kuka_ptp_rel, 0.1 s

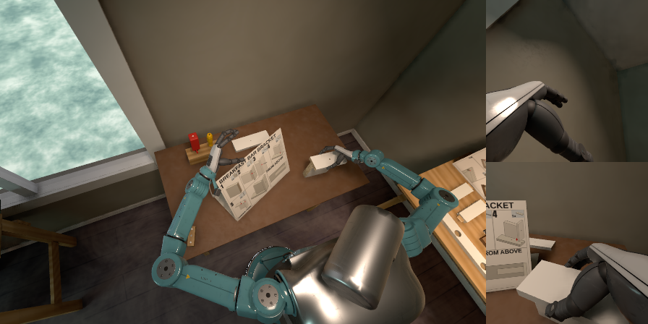R joints 29 77 -34 106 -85 32 -151, 496 -323 918, 3 63 -77, 100 -7 -2, 71, tips 16 4 124, 21 89 125, 4 90 126. L joints 78 58 -76 97 44 31 85, 568 147 1185, 13 -99 -7, -67 -4 -75, 96, tips 15 10 123, 21 -103 125, 4 -104 125. Torso joints 284. Base. Camera 175 333 1910, 40 -22 -89, -35 -93 7

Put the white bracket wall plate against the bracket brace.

R: GRIP(57.5)
R: SET_thumb({thumb_x -1.0, thumb_y -19.7, thumb_z 0.6})
R: SET_index({index_x 0.1, index_y 11.9, index_z 0.1})
R: SET_middle({middle_x 0.0, middle_y 5.1, middle_z 1.6})
